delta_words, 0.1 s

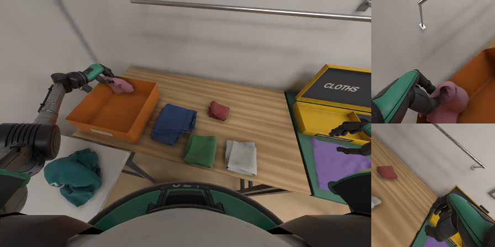R 505 374 173, 0 97 25, 0 -25 97, 35, tips 15 22 124, 21 72 126, 4 72 125, -12 72 122, -28 74 109. L -408 442 587, 25 83 50, -38 56 -73, 7, tips 16 -30 125, 20 -52 126, 6 -51 127, -13 -49 123, -28 -49 109. Base. Head 0 54. Camera 572, 0 84 54, 100 0 0

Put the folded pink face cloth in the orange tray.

R right 0 tipaway 0 open 1t500500500m500501500r500500500l499499500 L down 9 near 4 tipaway 0 close 7t502471489i499520491m499511494r500502499l500500500 B500500500
